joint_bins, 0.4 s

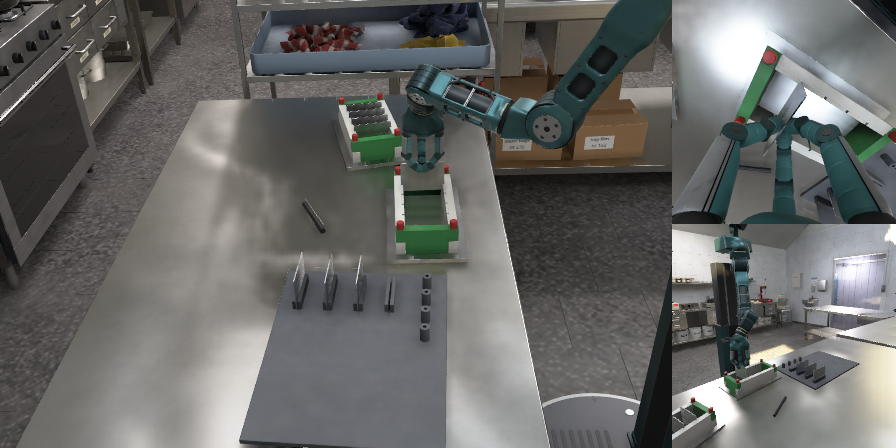R joints 28 21 82 -36 -80 -120, 455 -276 123, 2 -4 -100, -3 100 -4, 0, tips 0 -10 152, 6 3 151, -6 3 152. Torso joints 830. Base. Camera 490 1200 953, 9 -83 -55, -100 -7 -6

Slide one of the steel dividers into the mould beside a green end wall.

128 128 121 127 134 132 0 128 128 128 128 128 128 128 128 128 128 128 128 128
